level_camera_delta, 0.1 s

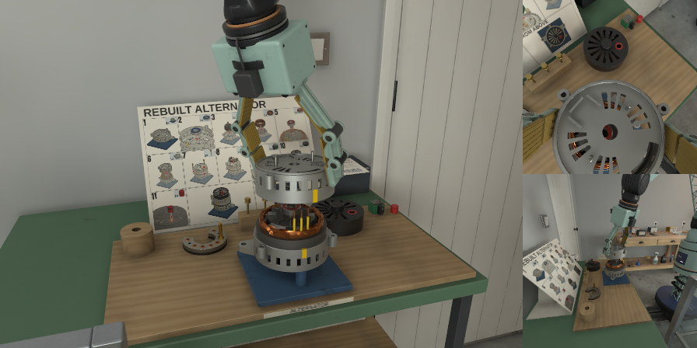R 53 251 677, 24 94 24, 81 -6 -58, 136. Camera 470, -1 36 93, 100 2 0

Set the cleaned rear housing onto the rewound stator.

R495520499508516501490
